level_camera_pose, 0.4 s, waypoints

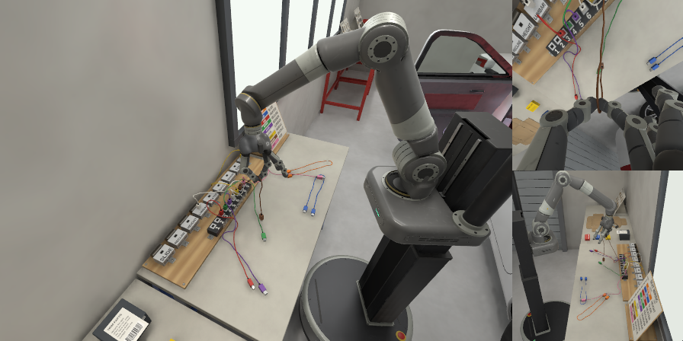R 1 639 713, 8 98 -21, 93 1 37, 0, tips 0 -11 176, 30 100 174, 0 7 178, -30 100 173. Base. Camera 951, 0 65 76, 100 1 0
R500660428508598479593501537000t500500500i500500500m500500500r500500500 B500500500

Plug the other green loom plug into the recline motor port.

Rt500505498m500491496r500501500
